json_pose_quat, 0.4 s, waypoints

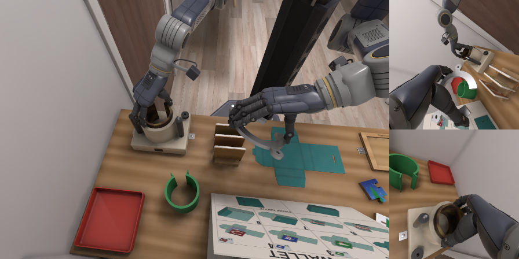R 554 -80 140, -1 0 -100, 100 -2 -1, 95, tips 15 -9 124, 23 98 125, 6 104 125, -10 40 66, -22 39 60. L 448 194 251, 44 -2 -90, -41 88 -22, 96, tips 15 23 118, 21 -110 122, 4 -110 124, -13 -106 123, -27 -101 104. Base. Camera 704 263 640, -33 -37 -86, -72 69 -2
{"right": {"position": [0.554, -0.080, 0.140], "rotation": [0.002, -0.713, -0.701, 0.004], "gripper": 0.095, "thumb": [0.015, -0.009, 0.124], "index": [0.023, 0.098, 0.125], "middle": [0.006, 0.104, 0.125], "ring": [-0.010, 0.040, 0.066], "little": [-0.022, 0.039, 0.060]}, "left": {"position": [0.448, 0.194, 0.251], "rotation": [0.218, -0.231, 0.946, -0.064], "gripper": 0.096, "thumb": [0.015, 0.023, 0.118], "index": [0.021, -0.110, 0.122], "middle": [0.004, -0.110, 0.124], "ring": [-0.013, -0.106, 0.123], "little": [-0.027, -0.101, 0.104]}, "base": [0.000, 0.000, 0.000]}

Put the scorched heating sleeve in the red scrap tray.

{"right": {"rotation": [0.002, -0.710, -0.704, 0.004], "gripper": 0.076, "thumb": [0.016, 0.017, 0.127], "index": [0.023, 0.085, 0.127], "middle": [0.006, 0.089, 0.126], "ring": [-0.010, 0.040, 0.061], "little": [-0.020, 0.039, 0.056]}, "left": {"position": [0.447, 0.194, 0.252], "rotation": [0.220, -0.232, 0.945, -0.064], "thumb": [0.012, 0.013, 0.121], "index": [0.019, -0.096, 0.126], "middle": [0.005, -0.104, 0.125], "ring": [-0.011, -0.100, 0.124], "little": [-0.028, -0.102, 0.103]}, "base": [0.000, 0.001, -0.001]}
